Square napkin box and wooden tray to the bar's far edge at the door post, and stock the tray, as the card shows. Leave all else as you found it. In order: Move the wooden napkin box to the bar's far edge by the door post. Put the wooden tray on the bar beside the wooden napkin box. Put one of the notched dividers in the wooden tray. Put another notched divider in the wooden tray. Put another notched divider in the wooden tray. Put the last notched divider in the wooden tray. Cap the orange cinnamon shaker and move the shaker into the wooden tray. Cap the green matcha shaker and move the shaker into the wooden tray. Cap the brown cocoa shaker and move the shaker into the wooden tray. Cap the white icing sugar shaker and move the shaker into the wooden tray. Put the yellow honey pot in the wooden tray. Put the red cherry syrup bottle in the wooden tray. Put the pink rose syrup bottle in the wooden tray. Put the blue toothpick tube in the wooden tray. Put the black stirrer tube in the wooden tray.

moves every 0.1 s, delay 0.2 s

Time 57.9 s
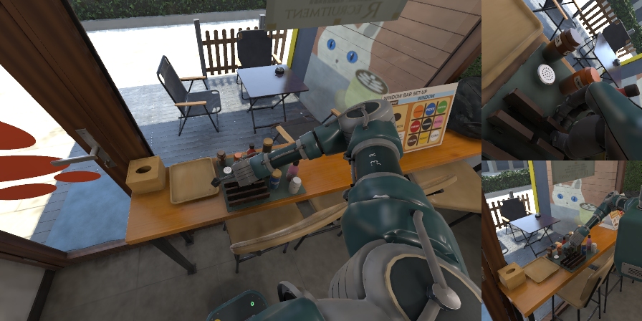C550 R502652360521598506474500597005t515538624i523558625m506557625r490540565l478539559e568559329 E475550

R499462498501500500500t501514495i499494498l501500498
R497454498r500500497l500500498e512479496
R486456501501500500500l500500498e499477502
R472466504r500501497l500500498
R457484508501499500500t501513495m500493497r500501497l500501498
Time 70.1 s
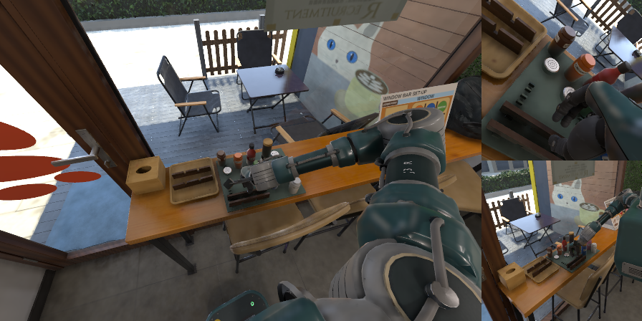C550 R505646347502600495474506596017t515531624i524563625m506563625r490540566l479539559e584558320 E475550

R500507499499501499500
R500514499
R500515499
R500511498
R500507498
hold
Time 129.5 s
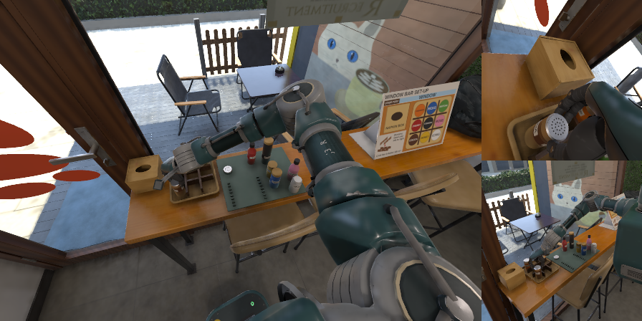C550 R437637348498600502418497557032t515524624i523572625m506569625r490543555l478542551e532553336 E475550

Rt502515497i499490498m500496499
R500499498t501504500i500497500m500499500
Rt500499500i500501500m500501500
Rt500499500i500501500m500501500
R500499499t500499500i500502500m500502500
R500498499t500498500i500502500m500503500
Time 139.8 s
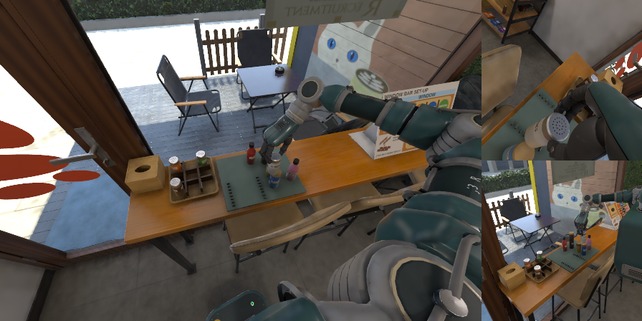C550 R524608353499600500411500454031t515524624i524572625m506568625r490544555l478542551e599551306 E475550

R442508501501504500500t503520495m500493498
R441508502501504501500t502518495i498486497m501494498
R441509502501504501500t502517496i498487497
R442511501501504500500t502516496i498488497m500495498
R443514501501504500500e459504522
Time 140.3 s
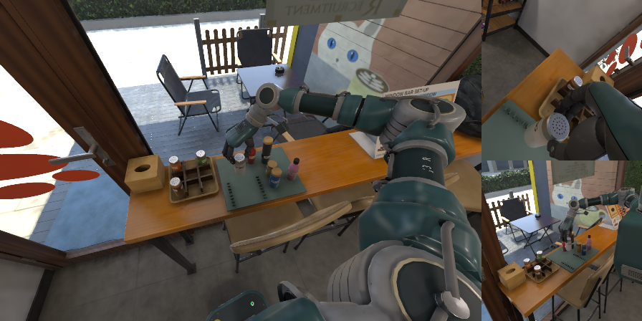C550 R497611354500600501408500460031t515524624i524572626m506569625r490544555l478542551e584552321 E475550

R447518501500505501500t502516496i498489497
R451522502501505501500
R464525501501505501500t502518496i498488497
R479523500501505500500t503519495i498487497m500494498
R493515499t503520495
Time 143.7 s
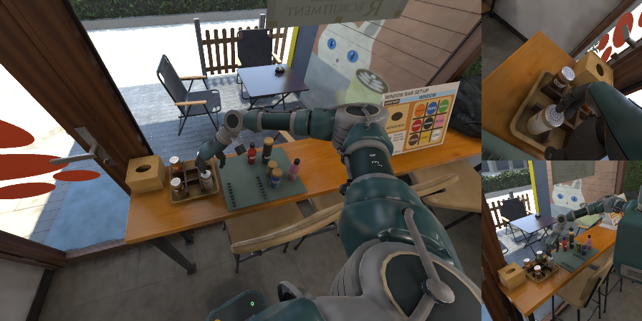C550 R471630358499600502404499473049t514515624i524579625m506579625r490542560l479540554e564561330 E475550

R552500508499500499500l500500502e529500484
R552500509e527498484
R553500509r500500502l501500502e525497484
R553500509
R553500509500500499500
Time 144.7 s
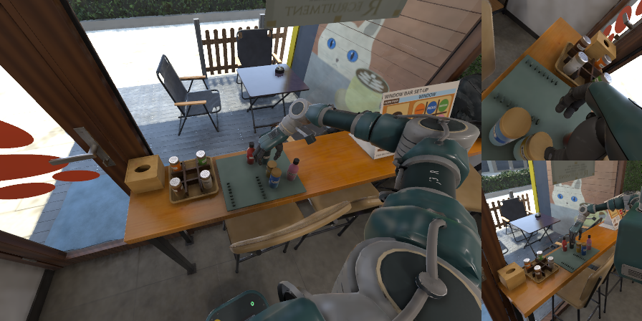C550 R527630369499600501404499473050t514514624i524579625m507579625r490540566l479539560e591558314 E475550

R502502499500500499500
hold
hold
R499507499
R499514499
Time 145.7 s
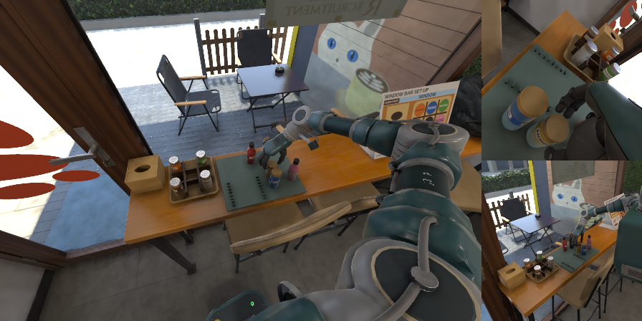C550 R530638370499600500404499473050t514514624i524579625m507579625r490540566l479539560e590561314 E475550

hold
Rt501503500i499497500m500498501
Rt501505500i499495500m500492501
Ri500495500m500493500
Rt500504500i500495500m500494500
Rt500504500i500495500m500496500
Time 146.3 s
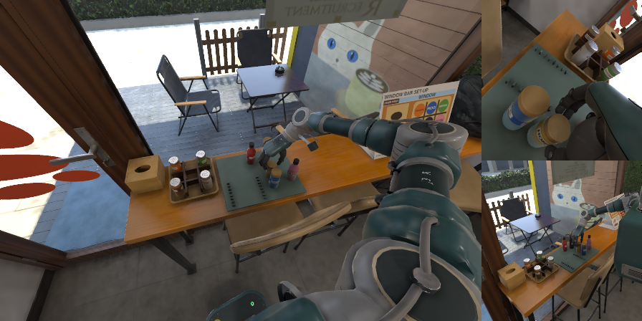C550 R530639370499600501404499473043t515517624i523576626m507575626r490540566l479539560e590561315 E475550

Ri500495500
Rt500504500i500499500
Rt501513498i499494499m500493498r500500499l500500499
Rt502526493i498487497m499487495r500500497l501500497
Rt503530491i498484496m499485494
R500497498t502524493i499487497m499488496r500500497
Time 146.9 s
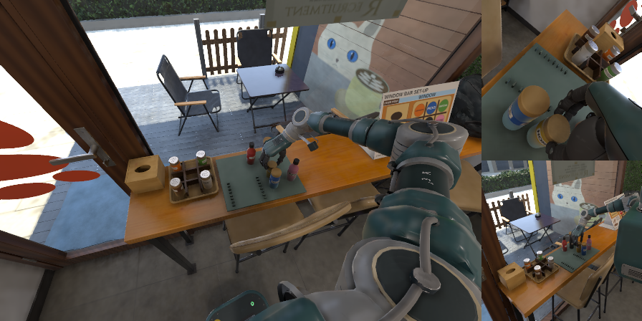C550 R530639370499600501404499473034t515522624i524571626m507569626r490540565l478539559e590561315 E475550

R499487498500501499500t501521494r500500497l501500498
R496474498500503500500t501517496i499489498m500491497l500500498
R485463496500508500500t501514497i499491498m500493498r500500497l500500498
R472460492500513500500t501511498i499493499m501494499r500500497l500500498
R457466489500514500500t501508499i499494499m501496499l500501498
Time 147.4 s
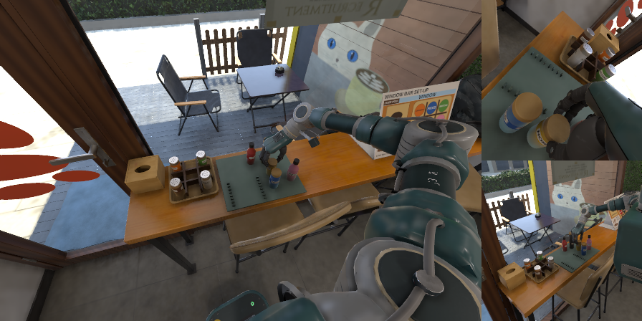C550 R529633370500600500403500476032t515522624i524571626m506568625r490540561l479539555e591559313 E475550

R448477487500513500500t500506499i499495499m500497499r500501498l500501498
R443485486500512500500t500505499i499496499r499502500l500501499e488493512
R443487486500513500500t500505499i499497499m500498499l500500501
R443487485500513501500t500504499r500501502l500500502
R444488485500513501500t501507499r500500502
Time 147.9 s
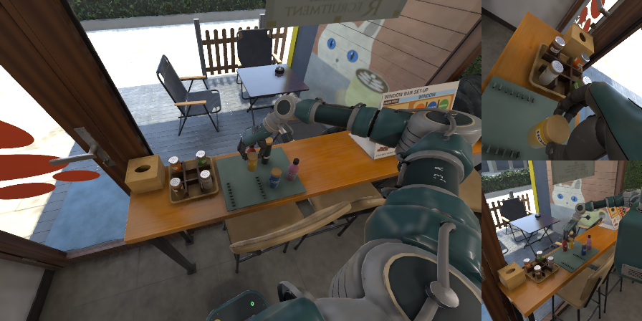C550 R506620364501600500400501499034t515520625i524570626m506568625r490541558l479541553e591555315 E475550

R444488485500513500500t501511498i499495499m500496499r500500501
R443488485500513500500t501515497i499493498m500494498r500501498l500500499
R442488485500513500500t501515497l500501498e463490522
R443490485500514501500r500501497
R444496485500515501500i499493499l501501498
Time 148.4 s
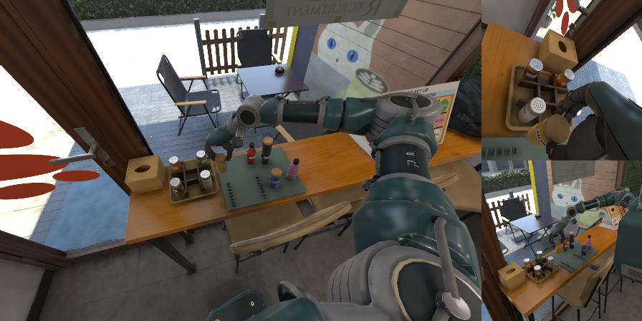C550 R477614358501600500403501522033t515521624i524570625m506568625r490542559l478540554e578552325 E475550

R447507485500516500500
R459524489501517500500
R473537492501516500500
R488537495500512500500t501512498r500501499l500500499e481520503
R497528497500508501500t501511498m500495499
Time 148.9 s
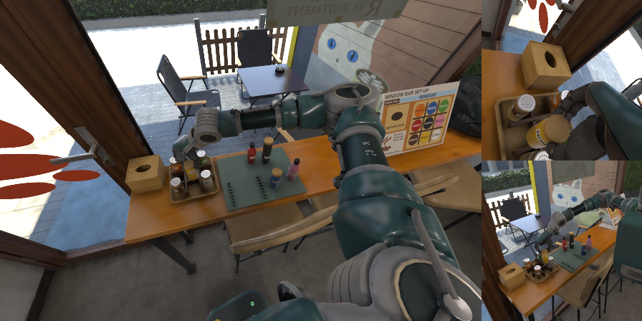C550 R453619352501600501412501548033t515522624i524570626m506568625r490543557l479542552e556552334 E475550

R501514498i499494499
R501505498t501510498m500496499
Rt501509499
Rt501508499i499495499m500497499l500500501
R499501499t501507499r499499501
R500508500500501500500t501507499i499496499r500499502l500499502
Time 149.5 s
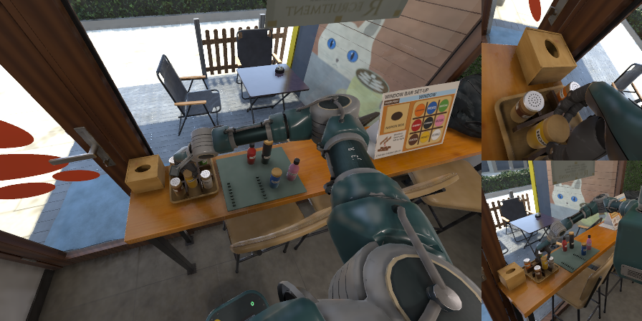C550 R450629352500600501418500557033t515521624i524570626m506568626r490543556l478542551e550559334 E475550

R500515500501501501500t501506499m500498499r500499502l501499502
R500520500r500499502l501499502
R500520499r500499502
R500516498t501509498m500497499
R500512498t501510498i499495499r500500499
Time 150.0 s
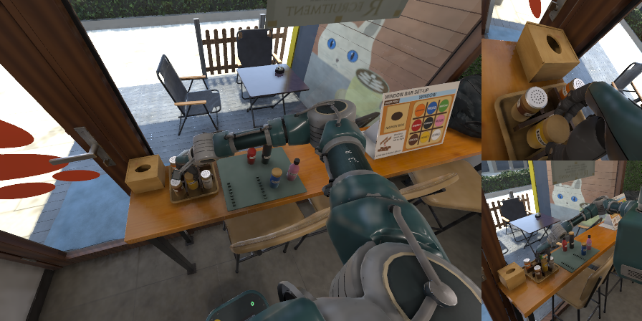C550 R450634352500600502418499557034t515521625i524570626m506568625r490542558l479541553e550562334 E475550

Rt501511498i499494499m500496499r500501498l500501498
R499501498t501512498i499493499m500495499
Rt501514497i499492498m500494498r500501498
R499501498
Rt500510499i499494499m500496499
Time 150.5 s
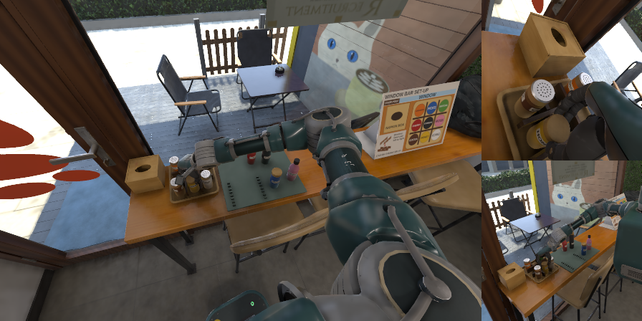C550 R450639353499600502418499557033t516521624i524571626m506568626r490542558l478541552e549566334 E475550

Rt500503500i500498500m500499500
R500500498t500499500i500501500m500501500r500500501
Rt500499500i500502500m500502500
R500498498t500498500i500502500m500502500
R500490499500501500500t500498500i500503500m500503500
R502480500500503500500t500495500i500506500m500507500r500499501l500499501e503485502
R512472506500505500500t500496500m500507500r500498503l500499504e513482500
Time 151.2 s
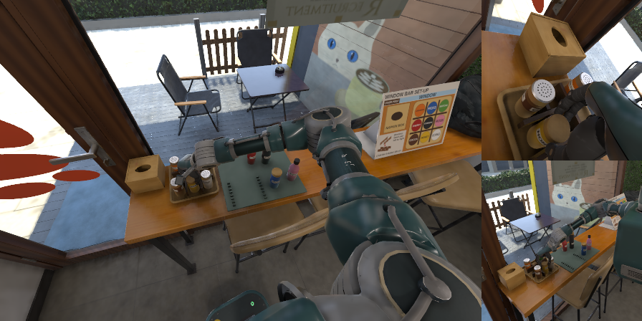C550 R451639352500600502418499557038t515519625i524573626m506571626r490543558l478541552e550566333 E475550

R524468513500507499500t500498500r500499503l500499503e524482497
R534471520500507499500e532483494
R539476523500506500500r500500502l501498503e532484492
R541482524500506500500i500499500e533485490
R542484524500505500500r500500502l501499503
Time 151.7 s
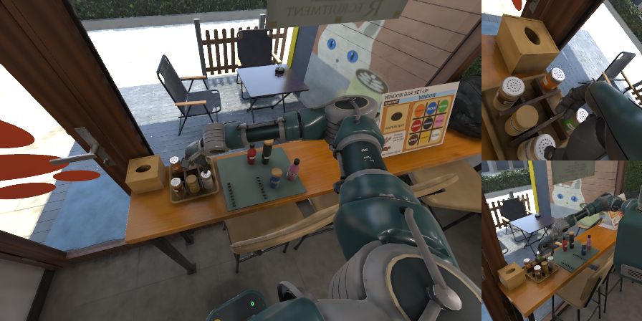C550 R461626359500600502424499565048t515515625i524578626m506578626r490541561l478540555e558558333 E475550

R542486524500504499500r500500502
R543487525500504499500
R543489525500504500500r500500502l500500501
R544491525500505500500
R544493526500505500500r500500502l500501501e522495486
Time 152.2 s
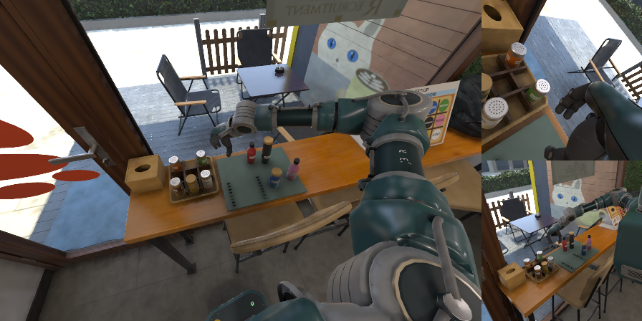C550 R483618372500600501430499571047t515516625i524578626m506578626r490541564l479538558e575552326 E475550

R543495525500505499500r500499501e519495487
R541501524500506499500e514498490
R536508520500507499500
R525513514500507500500
R513514506500506500500
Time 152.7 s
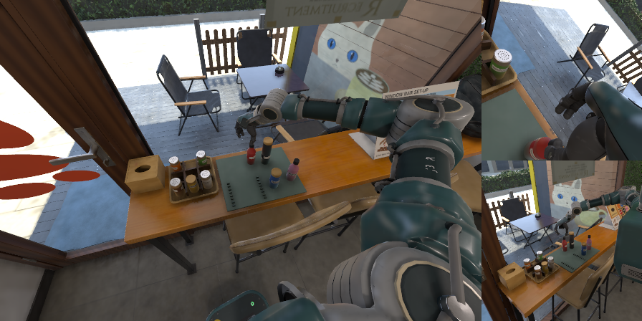C550 R505617386500600500437500578047t515516625i524578626m506578626r490540566l479539560e585550320 E475550

R503509501
hold
R499499498
hold
hold
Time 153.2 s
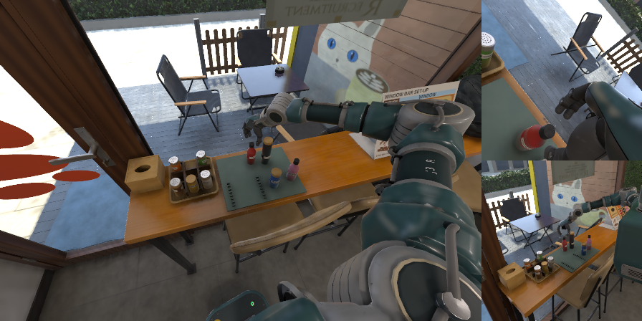C550 R510621389500600500442500582047t515516625i524578626m506578626r490540566l479539560e587552318 E475550

hold
R499508499t500505500i500494500m500494500
R499516499
R499518499t500505500i500494500m500494500
R499514499t500503499i500497499m500498499
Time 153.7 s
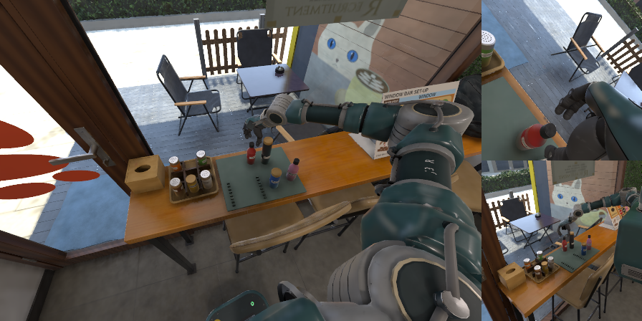C550 R511623389500600500442500582042t515518625i524575626m506575626r490540566l479539560e587552319 E475550

R500507498t501513498i499493499m500494498r500500498l500500498
Rt500501500i500499500m500499500r499500500l500499500
R499499498t500507499i500497499m500496499r500500499l500500499
Rt499495501i500503500m500502501r500500501l500500501
Rt500500501i500498500m500498500r500500501
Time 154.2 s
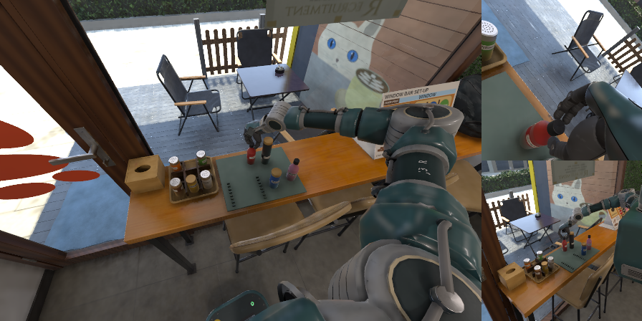C550 R511628389500600500442500582027t515526624i523568625m506569625r490540565l479539559e586554319 E475550

Rt500502501i500495501m500497501
Rt500505500i500491500m500496500
Rt500506500i500495500m500495500
Rt500505500i500496500m500495500
Rt500499500i500500499m500495500
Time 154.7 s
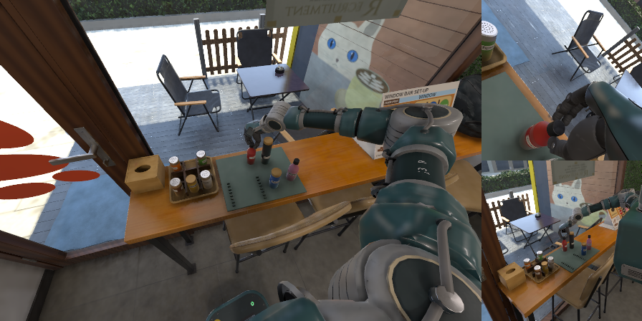C550 R510629389500600500442500582020t515529625i524562625m506565625r490540566l478539559e585554319 E475550

Rt501513496i499492498m500496498r500500499l501500499
Rt503526490i498486495m500491495r500500497l501500497
R500497498t504531487i497483494m499490494
R500487498t504527489r500500497l501500497
R498475498t504523491m500492497r500500497l501500498
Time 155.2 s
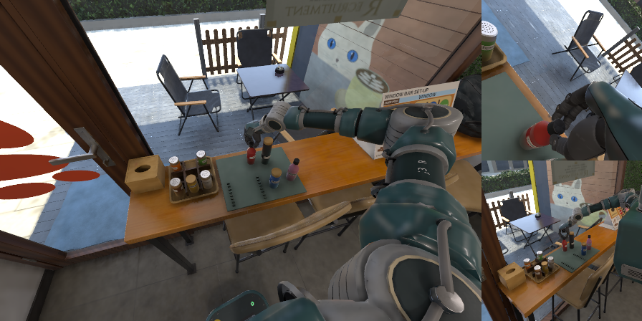C550 R511629389500600500442500582012t514533624i524562626m506558623r490540564l479539558e585554319 E475550

R491462496t504517495i497484495m501495499l500500498
R483455492t504516495i498485495m501496499r500500497l500500498e499485502
R469458488i498487496l500500498e491485507
R458468484t503516495m500498499r500501497l500501498e482489513
R450480481t502513495i498489496m500499499l500501498e475493517
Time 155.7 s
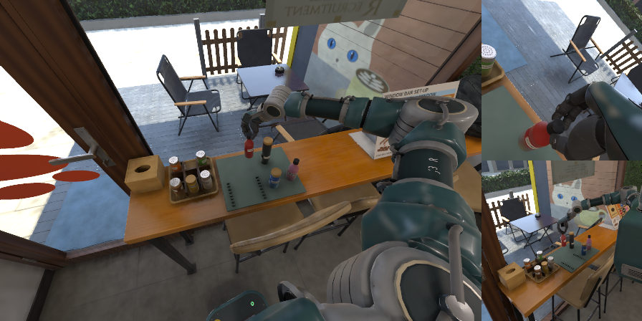C550 R506613387500600501442500582012t515533624i525562626m506557624r490540560l479539554e586551319 E475550

R448488481t502511497i498490497m500500499
R447494480t502509497r500501499l500501499
R447498479t503512497i497488496m500499500l500501499
R447501479t503514496i497487496m500498500r499501499e462498517
R446501479t503515495i497486495m500497499r499501499l500501499
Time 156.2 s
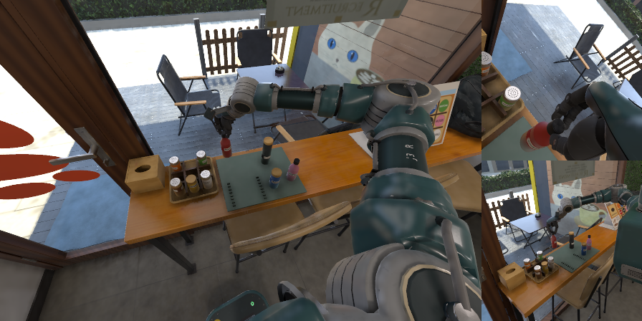C550 R481605378501600500442500582013t514533624i525563626m506558623r490541557l478541552e574547327 E475550

R446502480
R447504480t503513496i498488496m500498499r500502499
R448506480i498489496e454505509
R449508480t504512496i497487496m500499500e452505507
R452513481e454506504
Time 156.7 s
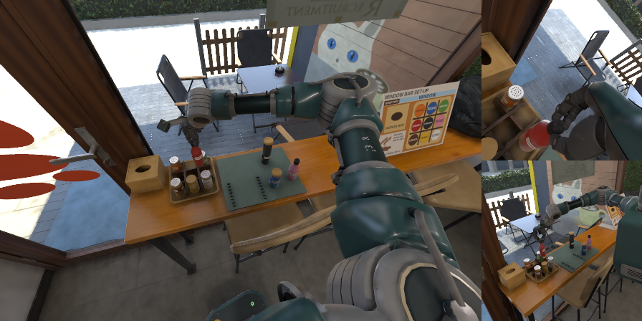C550 R457607369501600500442500582012t515533624i524562626m506558623r490542556l478542551e552547335 E475550

R457517483
R471521488
R485518493
R496511497i498488496m499500500
Rt502512497
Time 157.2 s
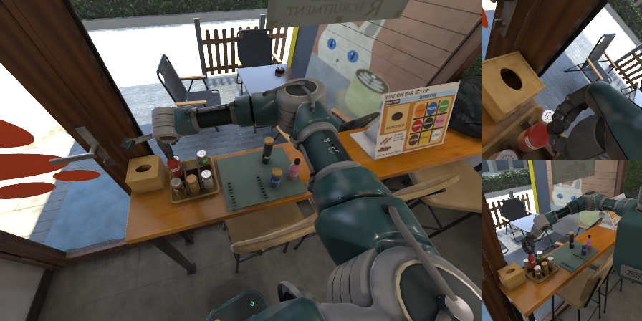C550 R434615361501600501443500582013t516533624i524563626m506558624r490543556l478542551e531551336 E475550

Ri498487496
Rm501500500
R499500499
R500504498503500502500t503511497i498489496m501501500
R502509498505500503500t503509497i498490496
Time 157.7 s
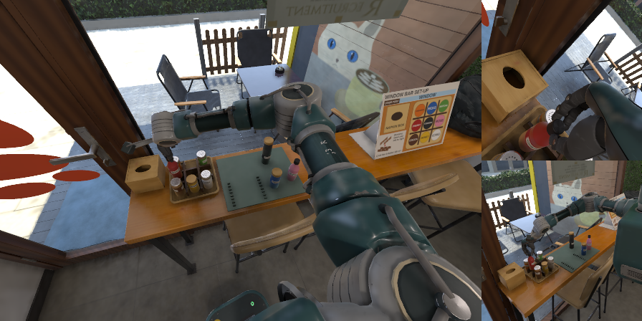C550 R433617361501600501443500582013t515532624i524562626m506558624r490543556l478542551e529553336 E475550

R502517497t503508498i498491497m500502501
R500522497i498490497e496511499
R499521498t503513496i498488496m500498500
R499514499t503514496i498487496m500496498
R500507498t503515496i498487496m500495498
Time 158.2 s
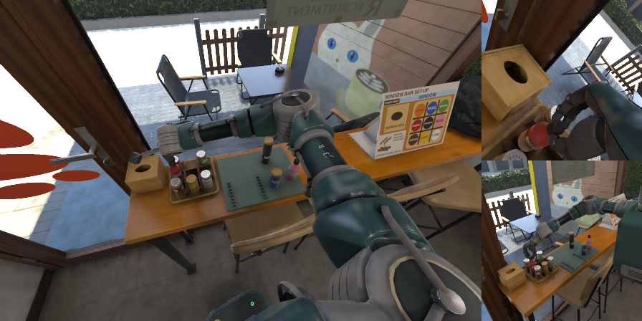C550 R433625361498600505443495582015t515532624i524562626m506560625r490543556l478542551e530557336 E475550

Rt503514496
Ri498488496m500498499
Rt503512497m500499500
R499500499t502509498i498492498m499500500
Rt501503499i499497499m500499500
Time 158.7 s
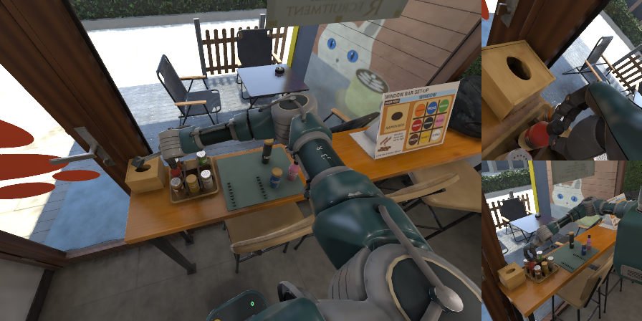C550 R434628361498600505443495582013t515532624i524562626m506558624r490543556l478542551e529559336 E475550

R500499498t500499500i500501500m500500499
Ri500501500m501501500
R500497499t500498500i500502500m500502500
R500488499t500498500i500502500m500503500
R504477499t500495499i500506499m500506500r500499501l500499501
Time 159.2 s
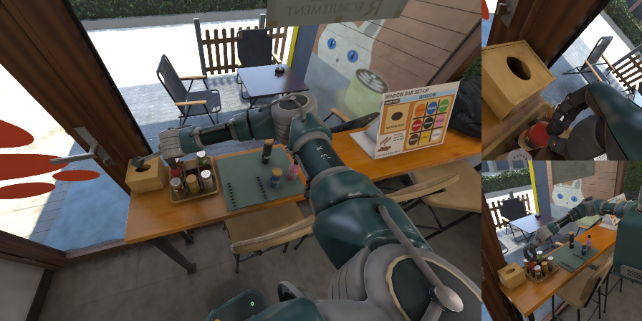C550 R434628361498600505443495582016t515530625i524564626m507559624r490543556l478542551e529559336 E475550

R520475499t500493500i500507499m500510501r500499502
R538479499t500495500r500498506l501498505e537484501
R551488501i500502500r500499504l501499503
R556495500499500499500m500502500r500499506l501499506
R557499500r500499505
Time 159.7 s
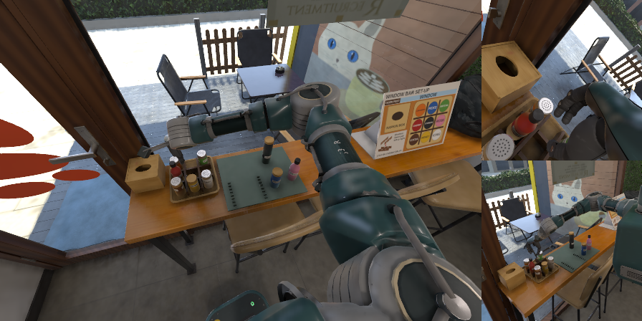C550 R444617362498600506443494582032t515523624i524571625m506569625r490541560l478540554e539553336 E475550

R556500500m500501500l500499504e553495486
R556501500499500499500e554495482
R557500501r500500501e553496478
R558501500
R557500501499500500500
